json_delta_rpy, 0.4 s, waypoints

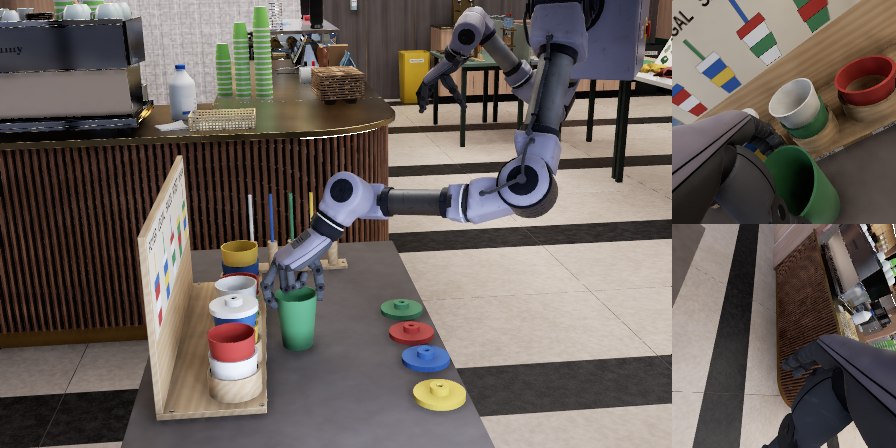R 420 -300 335, -12 -29 -95, 99 -8 -10, 96, tips 15 -12 123, 26 105 124, 5 106 125, -16 106 122, -40 102 103. L 449 522 98, 0 0 -100, -77 -64 0, 72, tips 15 -2 124, 24 -89 125, 5 -90 125, -11 -40 66, -27 -38 59. Base. Camera -201 1726 670, 40 -86 -30, -91 -42 -2

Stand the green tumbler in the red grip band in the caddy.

{"right": {"position": {"x": 0.2, "y": 0.2, "z": 0.2}, "rotation": {"roll": 0.7, "pitch": -0.6, "yaw": 0.0}}, "left": {"position": {"x": 1.4, "y": -0.5, "z": 11.7}, "grip": 0.59, "thumb": {"thumb_x": 0.9, "thumb_y": -14.2, "thumb_z": 0.3}, "index": {"index_x": -0.7, "index_y": 4.6, "index_z": 0.1}, "middle": {"middle_x": 0.0, "middle_y": 4.4, "middle_z": -0.3}, "ring": {"ring_x": 0.0, "ring_y": 0.0, "ring_z": -2.5}, "little": {"little_x": 0.0, "little_y": 0.0, "little_z": -3.0}}, "base": {"forward": 0.0, "left": -0.1, "turn_left": 0.0}}
